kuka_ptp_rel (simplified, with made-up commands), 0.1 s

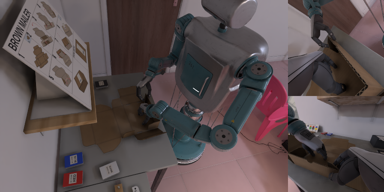R joints -9 15 -14 134 18 -63 42, 380 -96 49, 8 61 -79, 99 -13 0, 16, tips 15 30 123, 21 64 124, 4 58 125. L joints 67 28 -86 97 70 -44 -36, 455 1 17, 26 -3 -97, 12 99 0, 36, tips 13 -11 124, 15 -80 125, 6 -43 73. Torso joints 279. Base. Camera 776 473 822, -38 -56 -73, -87 48 9

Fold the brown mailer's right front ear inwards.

R: PTP_REL {A1 -0.03, A2 0.41, A3 0.44, A4 0.28, A5 0.58, A6 -0.15, A7 0.02}
R: GRIP(27.0)
R: SET_thumb({thumb_x 0.0, thumb_y -5.9, thumb_z 0.9})
R: SET_index({index_x 0.0, index_y 5.4, index_z 1.0})
R: SET_middle({middle_x 0.0, middle_y 8.8, middle_z 0.8})
L: GRIP(42.0)
